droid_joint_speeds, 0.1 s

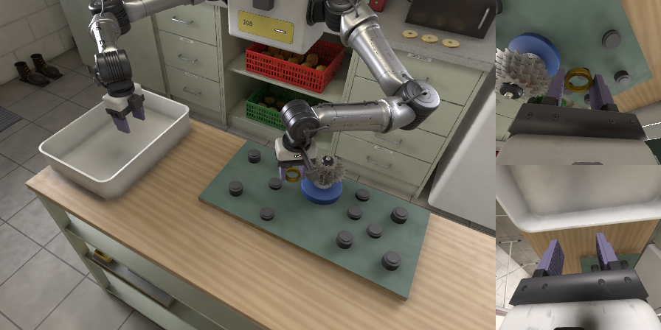R joints 84 29 -84 82 84 -92 -41, 602 -151 191, 0 0 -100, -100 -6 0, 55. L joints 59 54 -60 105 74 -99 81, 507 312 141, 0 0 -100, 58 -81 0, 43. Torso joints 332. Base. Camera 1103 520 813, -60 -35 -72, -50 87 0

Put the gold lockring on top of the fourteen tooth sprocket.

[0.00, 0.00, 0.00, 0.00, 0.00, 0.00, 0.00, 0.41, 0.01, 0.13, 0.18, 0.19, 0.13, -0.17, 0.95, 0.68, 0.000, 0.000, 0.000, 0.00]
